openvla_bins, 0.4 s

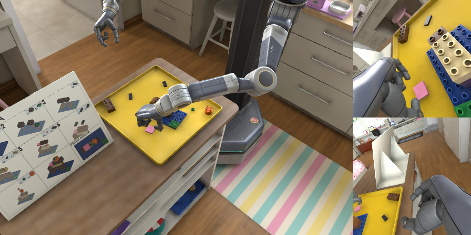R -283 -323 1243, 43 90 0, -84 40 -36, 23, tips 15 20 125, 15 73 125, 7 44 74, -10 41 66, -22 39 59. L -106 37 1126, -10 75 65, 89 36 -27, 25, tips 17 -19 106, 16 -75 108, 6 -43 75, -10 -40 66, -22 -39 59. Base. Camera 916, 3 -64 -77

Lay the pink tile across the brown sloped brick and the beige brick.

128 128 128 128 128 128 62 128 128 128 128 128 128 128 128 128 128 128 128 128 128 128 127 136 137 127 128 128 67 128 128 128 128 128 128 128 128 128 128 128 128 128 128 128 128 128 128
